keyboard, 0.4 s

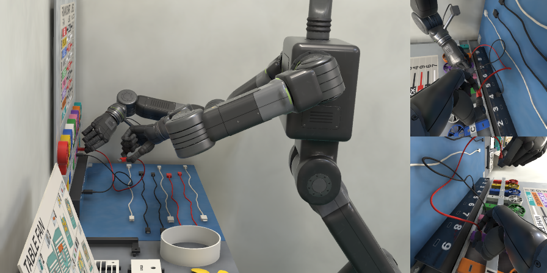R -355 503 1826, -75 64 -14, 19 0 -98, 0, tips 18 38 105, 19 56 107, 7 43 74, -10 40 66, -21 39 59. L -208 481 1670, -68 64 -36, 47 0 -88, 5, tips 17 -33 106, 19 -61 108, 6 -45 62, -10 -43 55, -23 -42 51. Base. Camera 601, 1 23 97, 100 -6 0

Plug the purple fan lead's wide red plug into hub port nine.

R> a4 s2 thumb 1 4 -3 index 2 -6 -3 middle 0 0 -3 ring 0 0 -3 little 1 0 -3 L> d1 x5
